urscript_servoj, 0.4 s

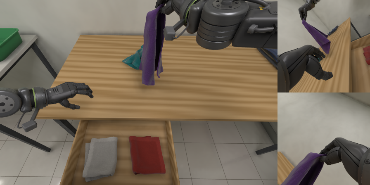R joints 123 48 -108 127 18 -52 98, 552 -62 1182, 73 29 -61, 57 23 79, 0, tips 11 33 104, 19 43 106, 3 41 106, -11 38 102, -23 40 92. L joints 72 94 -87 137 109 -20 -34, 388 201 937, 24 -35 -91, -52 75 -42, 50, tips 13 -8 104, 17 -71 106, 3 -71 105, -10 -71 102, -23 -73 92. Torso joints 660. Base. Head 0 52. Camera 128 1 1323, 61 0 -79, 0 -100 0
servoj([2.1549, 0.8355, -1.8869, 2.2092, 0.3137, -0.9124, 1.7098]) # right
rq_move(255) # right
set_thumb([0.011, 0.033, 0.104]) # right
set_index([0.019, 0.043, 0.106]) # right
set_middle([0.003, 0.041, 0.106]) # right
set_ring([-0.011, 0.038, 0.102]) # right
set_little([-0.023, 0.040, 0.092]) # right
servoj([1.2603, 1.6321, -1.5267, 2.3859, 1.9080, -0.3455, -0.5882]) # left
rq_move(96) # left
set_thumb([0.013, -0.008, 0.104]) # left
set_index([0.017, -0.071, 0.106]) # left
set_middle([0.003, -0.071, 0.105]) # left
set_ring([-0.010, -0.071, 0.102]) # left
set_little([-0.023, -0.073, 0.092]) # left
set_torso([0.660])
set_base([0.000, 0.000, 0.0000])
set_head([0.0009, 0.9089])

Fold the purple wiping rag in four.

servoj([2.1546, 0.8356, -1.8868, 2.2091, 0.3128, -0.9117, 1.7096]) # right
set_thumb([0.019, 0.073, 0.078]) # right
set_index([0.014, 0.017, 0.091]) # right
set_middle([0.005, 0.026, 0.097]) # right
set_index([0.018, -0.071, 0.105]) # left
set_base([0.000, 0.000, -0.0001])
set_head([0.0025, 0.9091])
